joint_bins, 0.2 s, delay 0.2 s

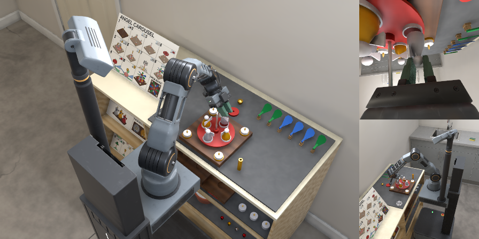R joints -19 33 104 -43 66 135, 493 24 136, -1 -65 -76, 100 0 -1, 19. Torso joints 496. Base. Camera -457 -639 1421, 46 46 -76, 69 -72 -2

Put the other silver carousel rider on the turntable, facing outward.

128 129 128 128 127 129 39 128 128 128 128
